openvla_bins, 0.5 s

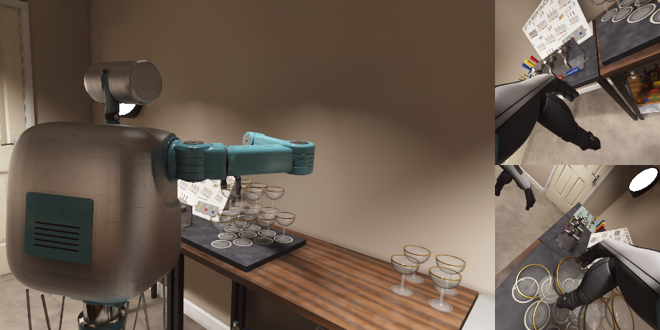R -64 92 1338, -4 98 18, -67 -16 73, 75, tips 16 4 126, 21 94 127, 4 94 125. L -437 236 1303, -4 99 16, -22 15 -96, 88, tips 15 5 124, 21 -98 125, 4 -98 125. Base. Camera 555, 4 -99 -16

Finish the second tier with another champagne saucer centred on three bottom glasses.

130 137 136 132 128 127 197 127 110 128 128 138 127 127 136 128 128 128 128 128 128 128 234 128 128 128 128 128 128 128 128 128 128 128 128
